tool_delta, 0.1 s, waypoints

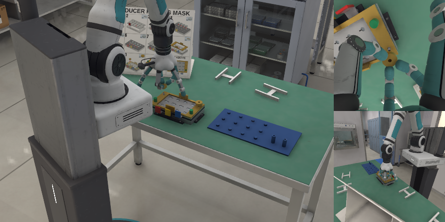R -20 844 1437, 0 100 0, 37 0 93, 21, tips 0 -19 133, 94 -31 143, 12 15 133, -11 15 133, -94 -30 143. Base. Camera 919, 0 56 83, 100 1 0

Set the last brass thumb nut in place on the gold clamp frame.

R499498512504511500485t500504498i500500500m498497498r502498498l500500500 B500500500
